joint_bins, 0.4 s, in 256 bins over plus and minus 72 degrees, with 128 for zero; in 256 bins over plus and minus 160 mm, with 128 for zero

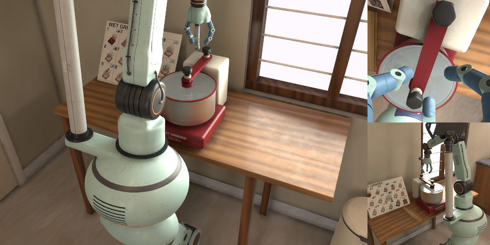R joints -3 6 104 0 62 105, 428 19 348, 1 0 -100, -22 -98 0, 45, tips 0 -31 146, 27 15 146, -26 15 146. Torso joints 278. Base. Camera -790 -527 979, 71 36 -61, 44 -90 -2

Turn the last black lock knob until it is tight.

128 125 132 129 127 127 82 128 128 128 128 128 128 128 128 128 128 128 128 128
